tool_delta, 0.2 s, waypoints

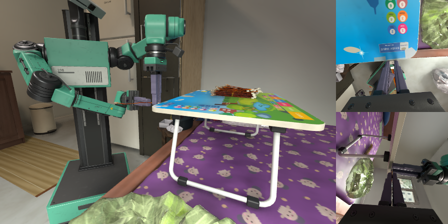R -74 98 557, 61 -7 -79, 2 -99 10, 2. L -39 88 532, 0 100 0, -42 0 -91, 12. Camera 835, 0 23 97, 100 0 0

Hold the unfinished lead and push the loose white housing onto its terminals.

R501497502500500500498 L499500503500500500488
